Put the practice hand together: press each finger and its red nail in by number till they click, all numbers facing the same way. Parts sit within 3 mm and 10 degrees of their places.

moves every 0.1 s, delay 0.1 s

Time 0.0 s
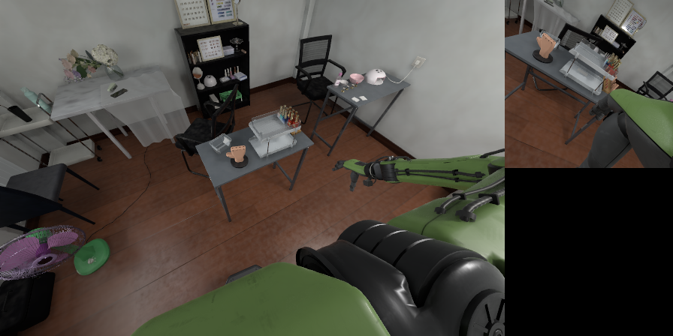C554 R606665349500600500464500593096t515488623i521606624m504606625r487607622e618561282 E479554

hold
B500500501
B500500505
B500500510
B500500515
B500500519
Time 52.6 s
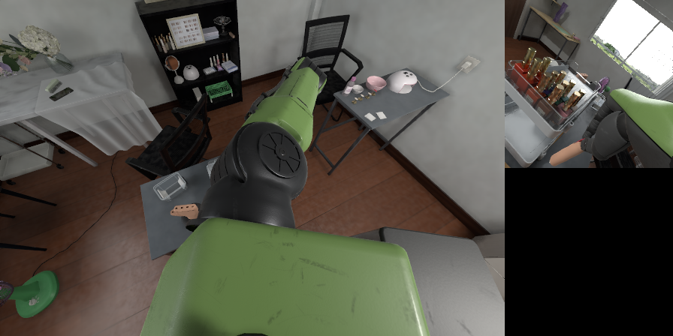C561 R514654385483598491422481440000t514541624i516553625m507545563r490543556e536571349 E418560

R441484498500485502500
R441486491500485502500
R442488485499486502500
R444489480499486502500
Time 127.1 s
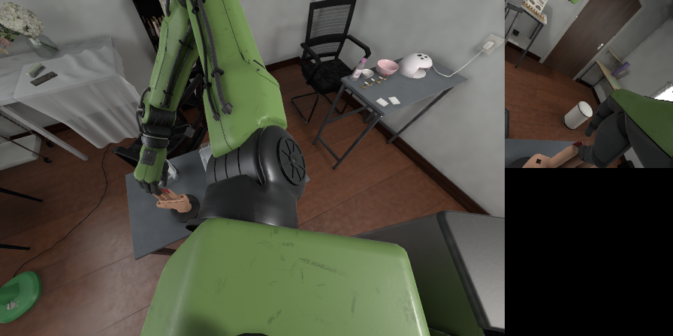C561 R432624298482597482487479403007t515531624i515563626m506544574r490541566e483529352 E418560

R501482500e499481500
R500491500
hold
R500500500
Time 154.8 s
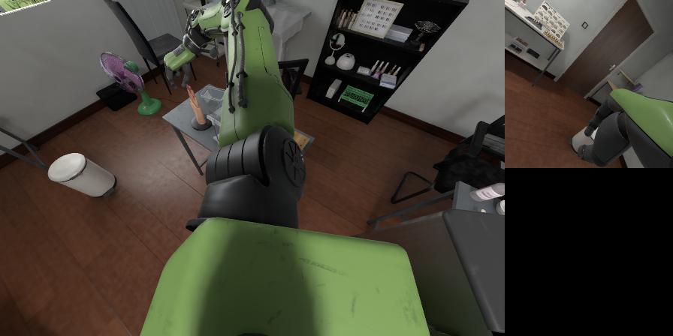C560 R431606399472596501417476450007t515531624i516562625m507543574r490540566e500543359 E418560

R500500501 B440496563
B443496559
B447496555
B451497550
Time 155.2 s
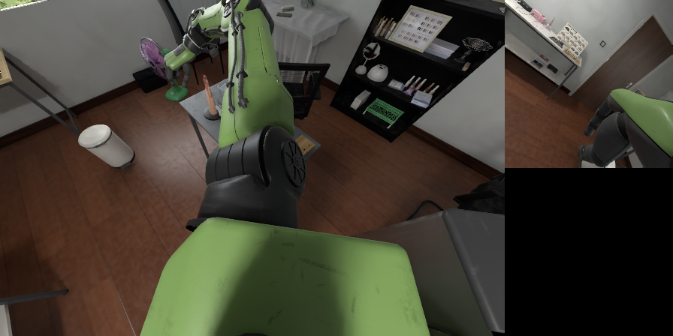C560 R431606399472596501417477450007t515531624i516562625m507543574r490540566e500543358 E418560

B456497544
R500501501 B461498539
B466498533
B471498527
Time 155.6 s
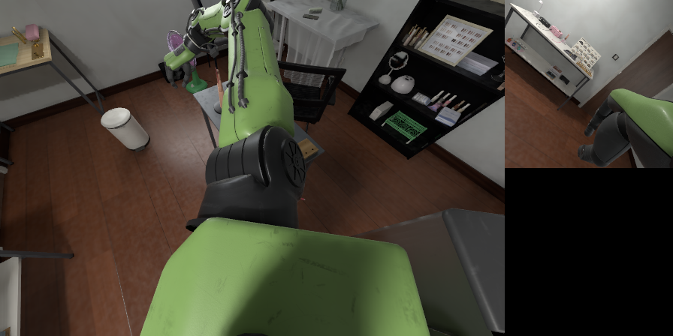C560 R431606400472596501417477450007t515531624i516562625m507543574r490540566e500543358 E418560

R500500500 B476499521
B482499513
R501500501 B488499509
B494499505
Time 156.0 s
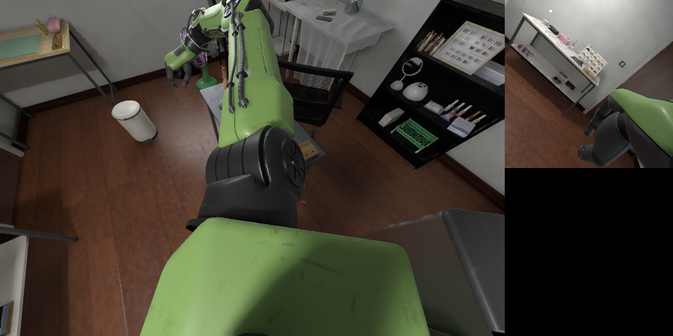C560 R432606400472596501417476449007t515531624i516562625m507543574r490540566e500544358 E418560

hold
hold
hold
hold
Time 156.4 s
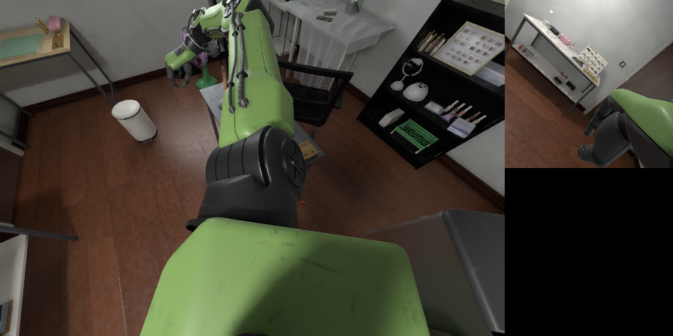C561 R432606400472596501417476450007t515531624i516562625m507543574r490540566e500544357 E418560

hold
hold
hold
hold
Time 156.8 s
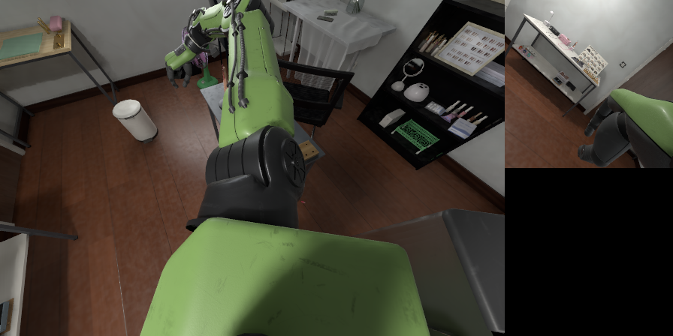C560 R432606400472596501417476450007t515531624i516562625m507543574r490540566e500544357 E418560

hold
hold
B500500498
B500500492
B500500482
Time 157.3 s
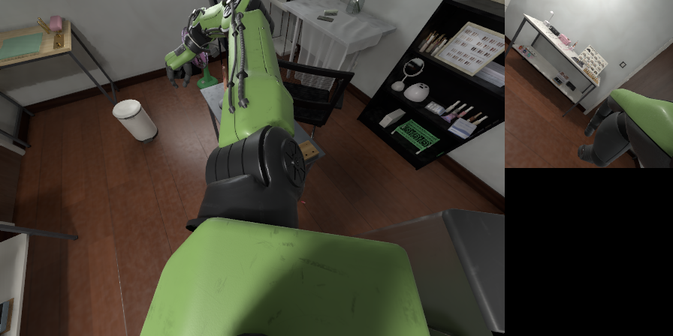C560 R432606400472596501417476450007t515531624i516562625m507543574r490540566e500544357 E418560

B500500472
R502500501 B500500463
B500500455
B500500447
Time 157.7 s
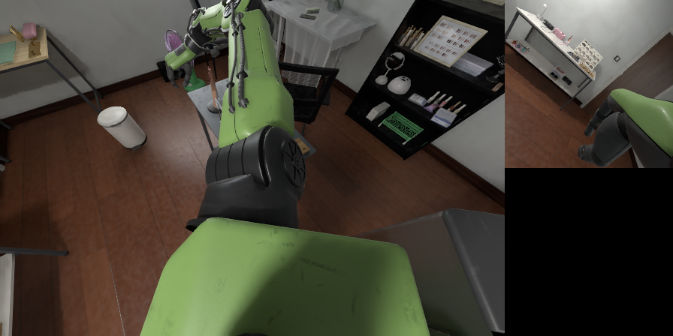C560 R432606400472596501417477450007t515531624i516562625m507543574r490540566e498544357 E418560

R501500500 B500500441
B499500435
R501499500 B499500430
R501499500 B499500424
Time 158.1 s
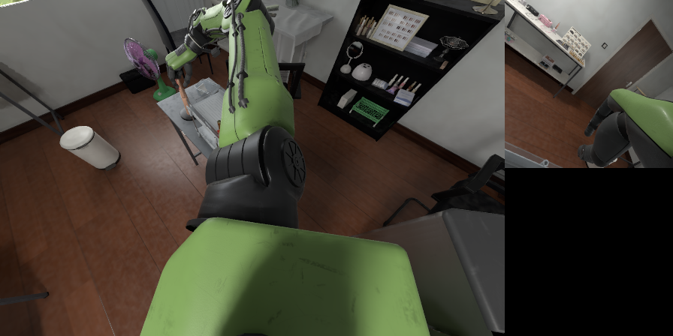C561 R433606400472596501417477450007t515531624i516562625m507543574r490540566e497544357 E418560

B499500421
B499500419
B500500418
B500500418
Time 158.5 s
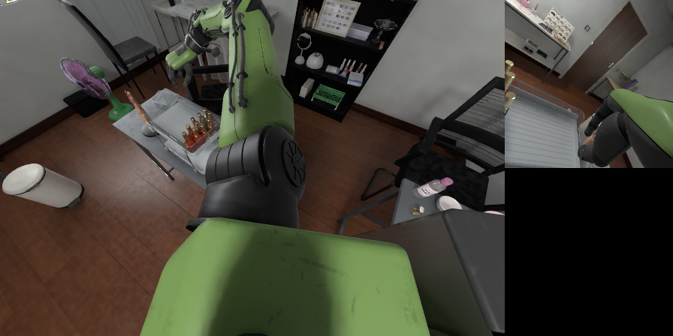C561 R433606400472596501417476450007t515531624i516562625m507543574r490540566e496544357 E418560

B499500420
B499500422
B499500424
B499499429
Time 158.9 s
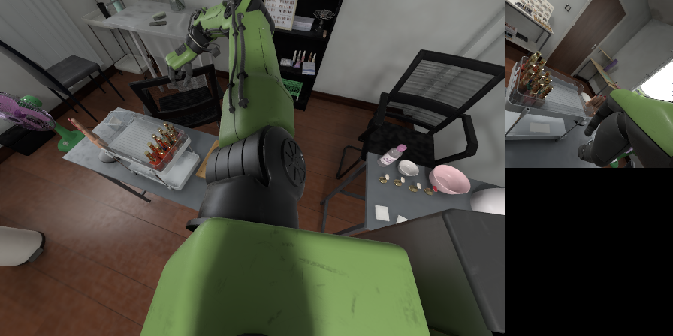C561 R433606400472596501417476450007t515531624i516562625m507543574r490540566e497544357 E418560

B499499434
B499499440
B499499447
R499500499 B499499455
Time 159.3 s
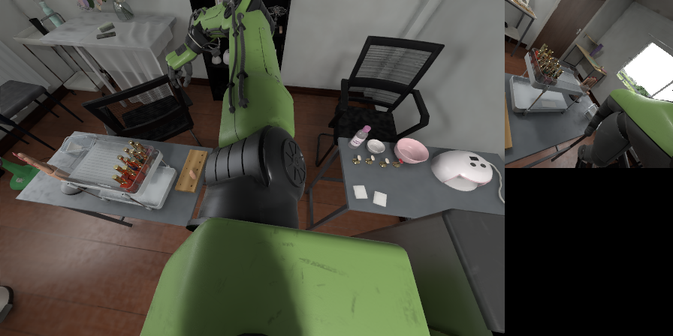C561 R433606400472596501417476450007t515531624i516562625m507543574r490540566e498544357 E418560

B499499463
B499499472
R498499499 B500499481
B500499490
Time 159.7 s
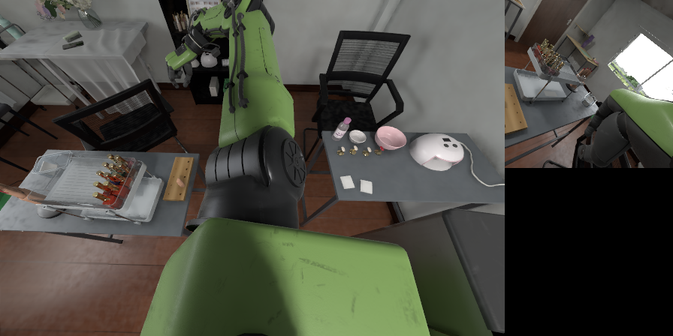C561 R432606400472596501417476450007t515531624i516562625m507543574r490540566e499544357 E418560

R498500499
hold
hold
hold
